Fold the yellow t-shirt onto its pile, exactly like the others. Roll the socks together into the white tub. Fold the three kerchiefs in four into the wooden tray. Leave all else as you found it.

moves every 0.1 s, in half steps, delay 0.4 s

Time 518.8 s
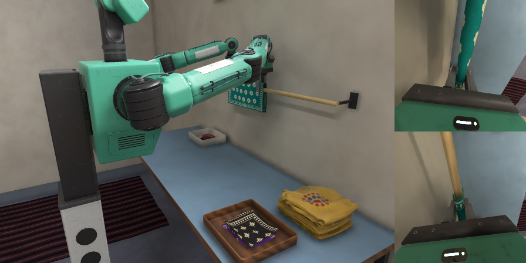C518 R580556572507600503411508455020e543520484 L552555625508600504411509455020e457524619

R497488495 L497488495
R498488493 L499488496
R498488493 L499488496
R498490493500500498505 L499488496
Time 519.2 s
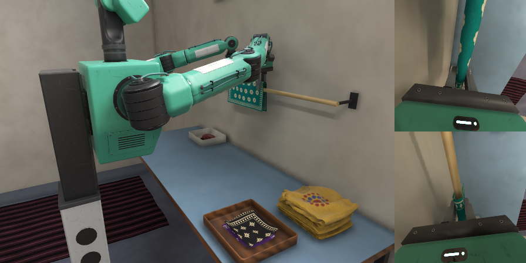C518 R580555572507600503411508455020e543519484 L552553625508600504411509455020e457523619

R497494495500500498505 L499490496500500500505
R497498495500500500505 L499496498500500500505
R497496495500498502505 L499496498
R497496495500498500505 L499496498500500500497
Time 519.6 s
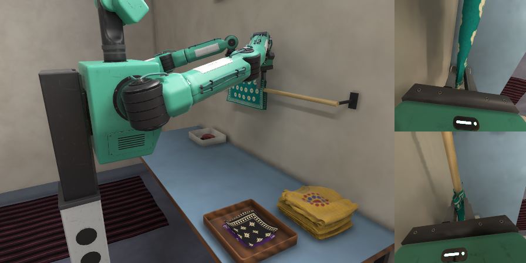C518 R580552572508600504411509455016e542518485 L552551625508600504411509455018e457522618

R497496495500500500505
R499494496500502500505 L499496496502500500497
R497492495500500500505 L497492495
hold
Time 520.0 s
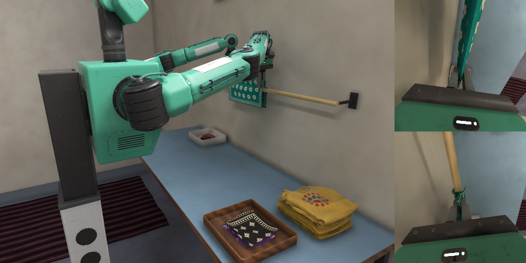C518 R580552572508600504411509454005e542518485 L552550625508600504411509455007e457522618

hold
R497496495
L499496496
hold
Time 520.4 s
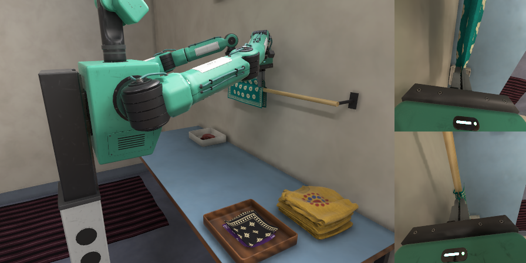C518 R580551572508600504411509454002e542517485 L552550625508600504411509455002e457521618

hold
hold
hold
hold
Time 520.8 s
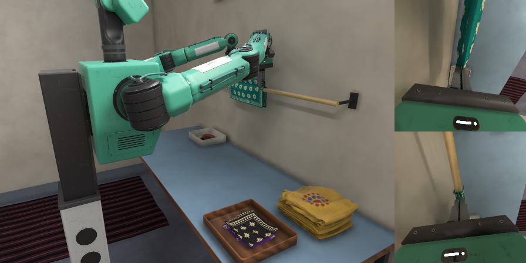C518 R580551572508600504411509454002e541517485 L552549625508600504411509455002e457521618

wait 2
R496482493502500499490 L497480497501500496500
R492464492503500495500 L497462497501500494500
R490454489504500493500 L495452495504500493500
R488454489504500493500 L492450492503500495500
R488450489503500495500e495470497 L488444491504500493500
R486442490503500495500 L486440490504500493500
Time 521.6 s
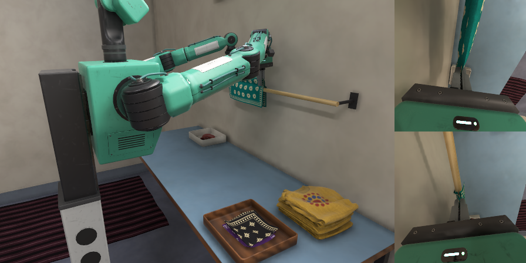C518 R580549572509600504411510455002e542517485 L552547625509599504411510455002e457521618

R479444486504500493500 L480444489504500493500
R471452482503500495500 L473452483
R465466475503498497500 L461466474501498496500e473488510
R455478468 L449478464501496496500
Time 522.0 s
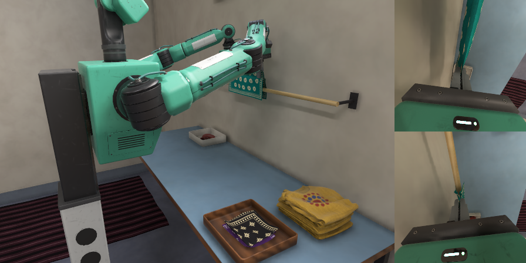C518 R578538571514599507412515455002e543511482 L550537624514599507412516455002e455517618

R444488459500496498500 L433486456500494498500
R437490455500492498500e525498457 L423488447500492500500e445494521
R439492455500490498500e522490456 L421490445500490500500e438484517
R445494457500488500500e515480458 L424494443500490500500e445488513
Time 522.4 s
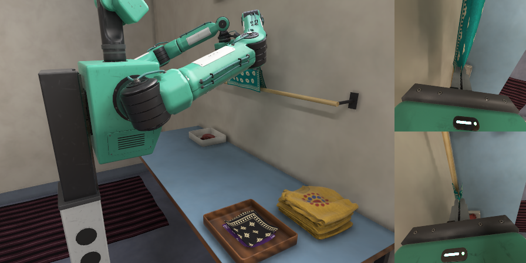C518 R572530567517598509413520455002e545506477 L544528620518598509413520455002e450513620

R456504462500486502500e513488464 L431502447500486502500e458500512
R467514469499482504500 L437514449497482503500e466506510
R477526476497476503500 L440526445497478503500e469506509
R483536477497472503500 L439538441497474503500e464496505
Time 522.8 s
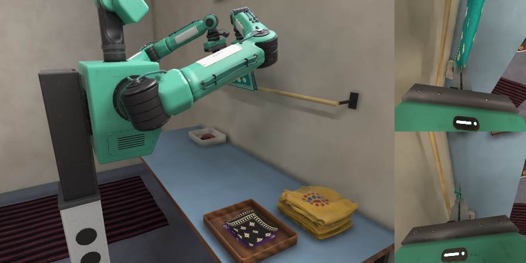C518 R559528559519598511416522450002e551505466 L528526610519598511416522450002e437512624

R487548480497468503500 L436546436497468505500e466494504
R488554482497466503500 L435554432495464505500e474502504
R490562489497464505500 L440562427495462505500
R493566494495462505500 L444568428493462504500
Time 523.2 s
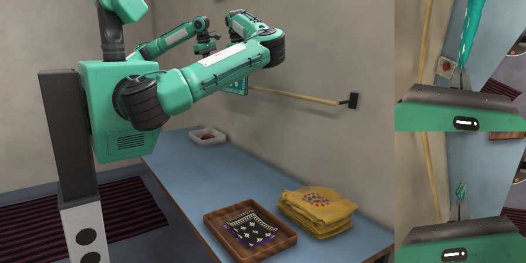C518 R553532554515598512424520438002e554505459 L515530600516598513424520438002e428512627

R496572499495460503500 L450570429492462506500
R494572500495462503500 L454570430493462504500
R494568500495464503500 L460568432495462505500
R493566502495466503500e502536507 L465566433495464505500
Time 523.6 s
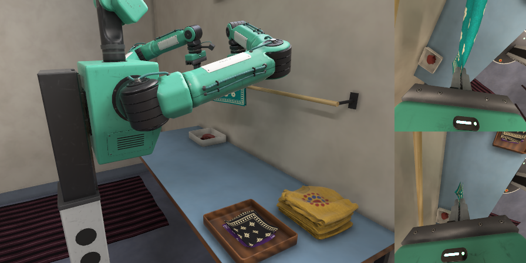C518 R550544551509599513441516420002e558513456 L502543586510599514442517420002e421512628

R495564505498466501500 L471564437495466503500e525508498
R494562507498468501500 L476562442496468501500
R492562506496470501500 L479562443496470501500
R490566508496470501500 L479564443496470501500
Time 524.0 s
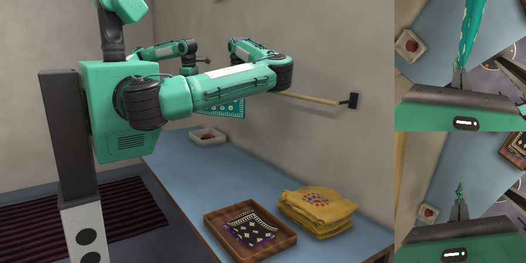C518 R550558552504599511462512408002e560523456 L494556574505599511463512408002e422516628

R489566510496470499500 L483566444496470501500
R487566509498470500500 L485566447496470501500
R485568509498470500500 L489568448496470501500
R487570509496470499500 L491570448496470501500
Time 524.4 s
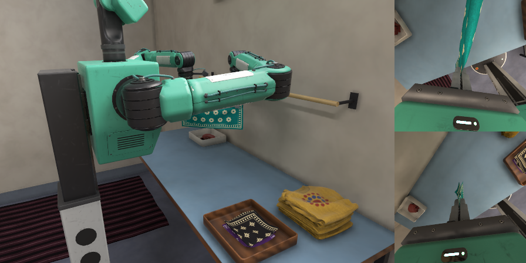C518 R548574554501600508488508401002e560530458 L489572561501600509488509401002e428518628

R487572509496470499500 L494572449496470499500
R487572511496470499500 L496572451496470499500
R484574513498470500500 L500574452496470499500
R486574513498472500500 L503574455496470499500
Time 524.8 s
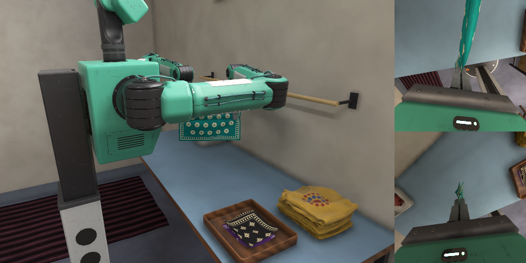C518 R546586556500600506507506400002e559538461 L486585552499600506507506400002e438523627

R488576514496472499500 L507578458496470499500
R488572514497474497500 L510574461497474497500
R492546508499482498500 L506546475499484498500
hold
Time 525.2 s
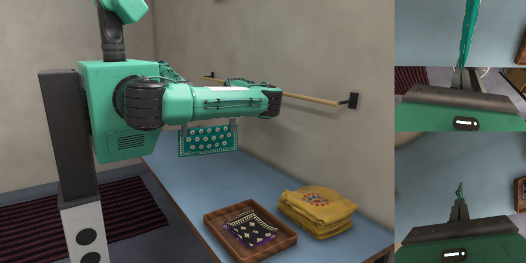C518 R543604560499600502531502405002e557546466 L486603541499600502531503405002e449533624

hold
hold
hold
hold
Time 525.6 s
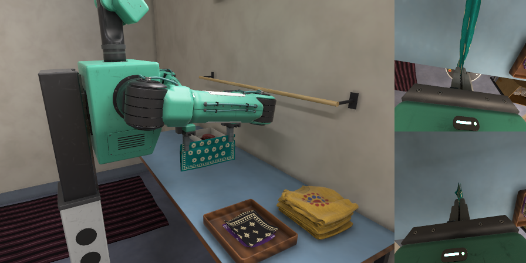C518 R542617562500600500546500411002e553553470 L488615535500600500545500411002e456544620

R500498500 L500500500
R502498500
hold
hold
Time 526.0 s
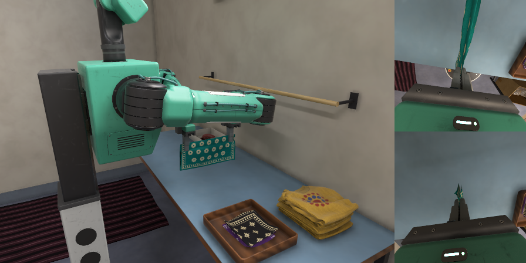C518 R541617562500600500546500411002e553553470 L488615534500600500545500411002e456544620

hold
hold
hold
hold
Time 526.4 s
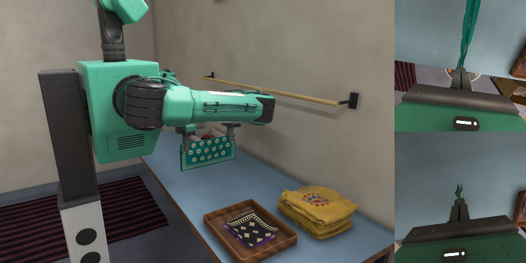C518 R542617563500600500546500411002e553553471 L488615535500600500545500411002e456544620

R499528498511500505500 L498528500509500504500
R498558500520500511500 L498558501520500509500
R500566498522500512500 L499566498524500512500
R500552498520500509500 L501552496520500511500e550522465
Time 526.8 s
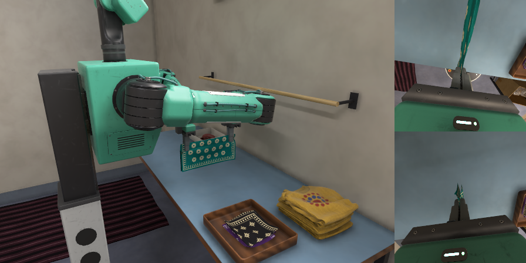C518 R542617563500600500546500411002e553553471 L488615535500600500545500411002e456544620

R500538494518500509500 L500538494516500508500
R503526488515500508500 L501528488515500506500
R510518478513500505500e512518460 L507520479513500505500
R511516472511500505500 L511516472511500505500
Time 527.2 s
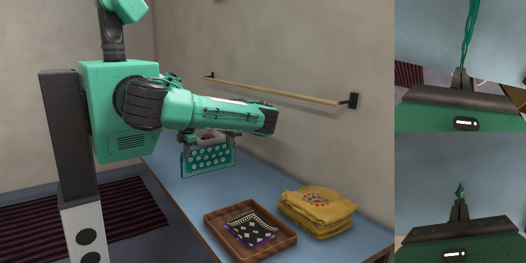C518 R542628563494599512545513412002e554561465 L488626535493599513545514412002e464549615

R515518467511500505500 L514516469511500505500
R515520467511500505500 L515518467511500505500
R517522465513500505500 L515524465511500505500
R515528465513500507500 L515528467513500505500
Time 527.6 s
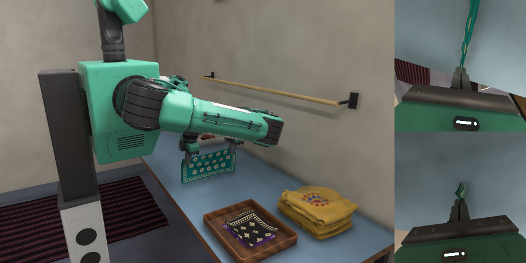C518 R543634560489597522544525414002e556568457 L490632532489597522544525414002e473553607

R515532465513500507500 L515534465513500507500
R517536465513500507500 L517536465513500507500
R517536465513500505500 L515538465513500505500e537524437
R515536467513500505500 L515536467513500505500
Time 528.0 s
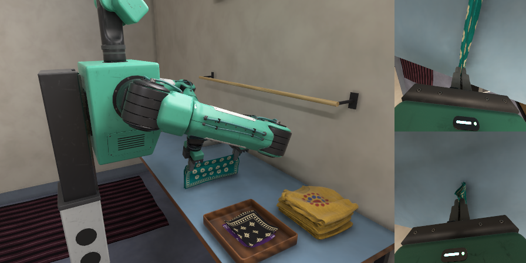C518 R547638553485594530543534416002e558572446 L493637525485594530543534416002e483557597

R512534470513500505500 L514534470511500505500
R513532472513500507500 L511534472509500504500
R512532476511502505500 L510532476509500504500
R510532476509502504500 L510532476509502504500
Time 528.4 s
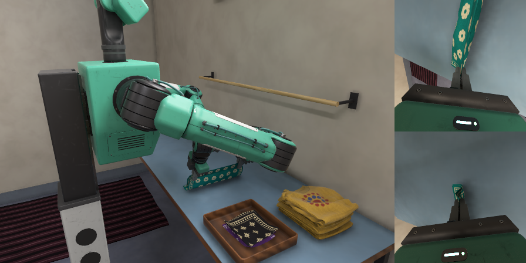C518 R550646546480590538541543420002e558578435 L497645518480590539541544420002e491563584

R508532477509500504500e489518477 L510532478509502504500
R509528480509500504500 L507528479509500504500
R505516489 L505516489506500501500
R499506496502500500500
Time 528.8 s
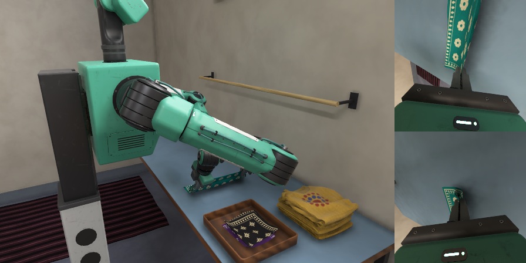C518 R553653541477586545539551423002e556584426 L499651513477586545540550423002e496569573

R498498501
hold
hold
hold
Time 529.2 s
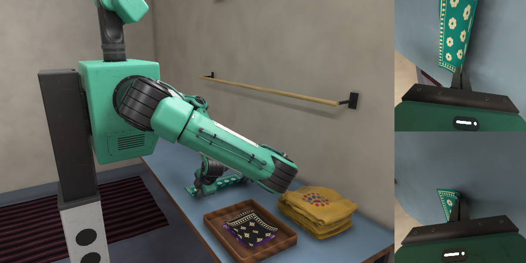C518 R555659536475583550538556426002e554588421 L501657509474583550537556426002e498573564

R498498501
R495498503 L496500501
hold
hold
hold
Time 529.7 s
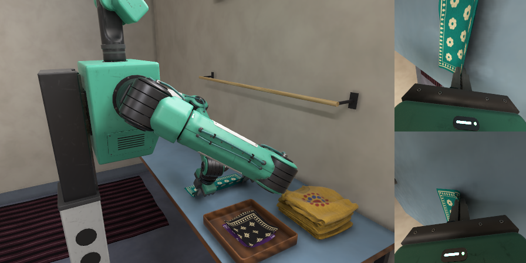C518 R555659536475583550538556426002e554588421 L501657509475583550537556426002e498573564

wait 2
R498496500500500500510 L498496501500500500508
R498492500500500500519 L498494500500500500519
R498490500 L498492500
R498492501500500500509 L498492500500500500509
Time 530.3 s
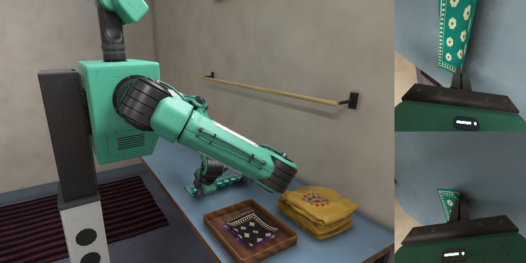C518 R555659537475583550538556426002e554588421 L501657509475583550537556426002e498573564

R498492501 L498492501
R498492500500500500503 L498492500500500500503
R503488488 L503490488
R510486478500500500504 L510486478500500500504
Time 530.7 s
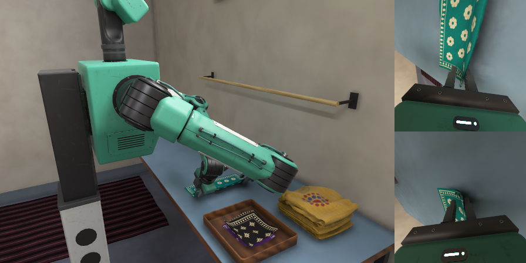C518 R555658537475583550538556426030e555587421 L501656509474583550537556426029e498573565

R514484470 L513486472
R512486470500500500503 L513486472500500498503
R511486472 L511486472
R510486476 L511488474
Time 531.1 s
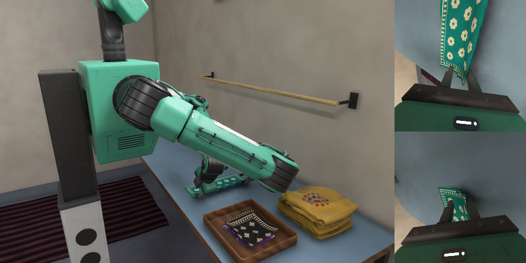C518 R555656536474583550537556426033e555587420 L502655508474583550537556426033e498572564

R506490485 L506492483
hold
hold
hold
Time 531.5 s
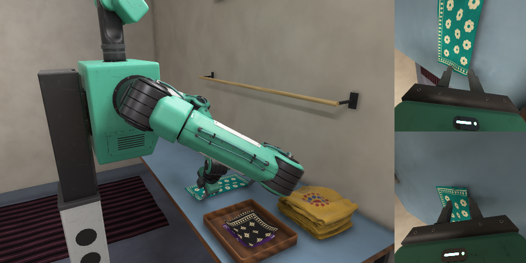C518 R559653529475583550537556426040e556585414 L505651501475583550538556426040e500572559

hold
R499484487492512498503 L495484519492512498503e501476527
R500470477486524498504 L491470537486524497504
R497462472482528497500 L490462547483530496500
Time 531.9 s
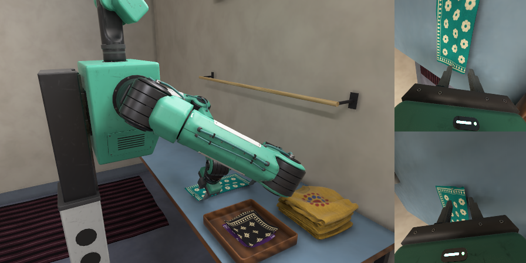C518 R559653528474583550537556426040e556584412 L506651500475583550538556426040e501572557

R494464474482528497500e514466487 L491464545483532496500
R494466476482530497500e513468491 L493466544483532496500
R491470477482530497504 L494470540483530496504
R491472479482530499500 L496472538483530496500
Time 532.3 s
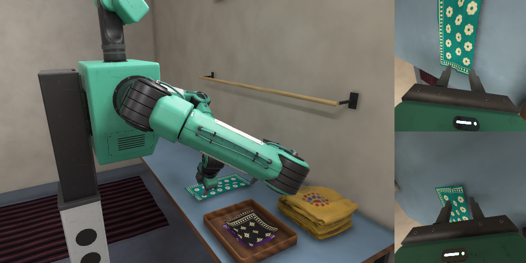C518 R560650525479585548531552421044e557582410 L505648503480585548532552421044e501567563

R490474483482530499500 L496474538483530496500
R487478486482530497500 L497478536483530496500
R484482492482528497503 L497482534485530494503
R481486493487530503500 L498486531486532497500
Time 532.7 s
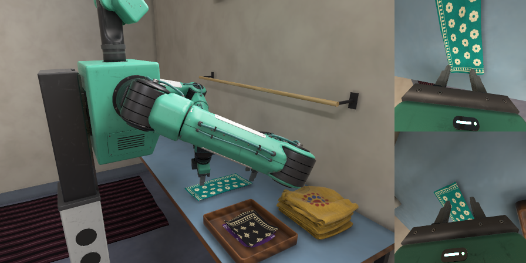C518 R559642519491592539511540409048e560575407 L504641514495592538511539409048e497559577

R481488495490532508500 L501488529487534501500
R481488495492534508500 L503488530489534503500e466470543
R478490496494534509503 L505488530491534504503e466468543
R476490496494534507500 L507490529491534504500e467468539
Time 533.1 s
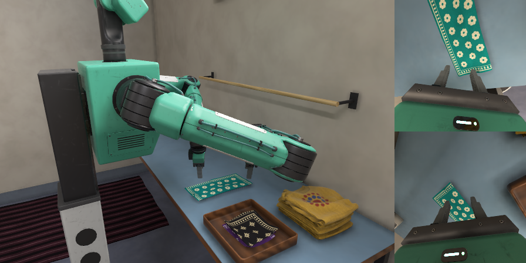C518 R557638517499595530494530405051e561572409 L504637520505596529494529404051e490552591

R474490495494532507500 L510492527489534501500
R472490497494532509500 L511492528489534501500
R470492496494534509500 L511492528489534503500
R468492496492534508500 L514492526489534503500
